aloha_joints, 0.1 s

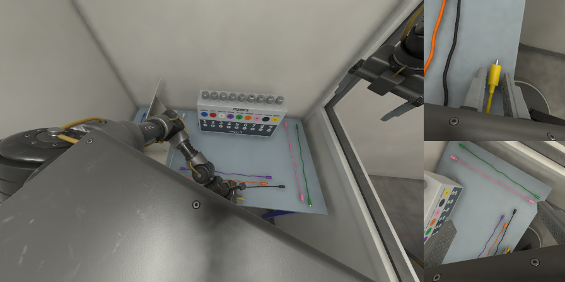R joints 137 16 -121 106 -70 22 19, 542 -182 1352, 27 -14 -95, -44 -90 0, 110. L joints 49 18 -123 109 2 -49 -117, 287 -30 866, 23 -56 -80, -93 -38 0, 22. Torso joints 929. Base. Head 28 58. Camera 111 32 1610, 46 25 -85, 47 -88 0
[0.859, 0.310, -2.143, 1.906, 0.028, -0.851, -2.038, 0.20, 2.392, 0.287, -2.109, 1.852, -1.221, 0.386, 0.338, 1.00, 0.929, 0.000, 0.000, 0.000, 0.489, 1.018]

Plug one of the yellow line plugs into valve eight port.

[0.855, 0.309, -2.145, 1.895, 0.035, -0.843, -2.044, 0.20, 2.392, 0.287, -2.110, 1.852, -1.221, 0.386, 0.338, 1.00, 0.929, 0.000, 0.000, 0.000, 0.489, 1.015]
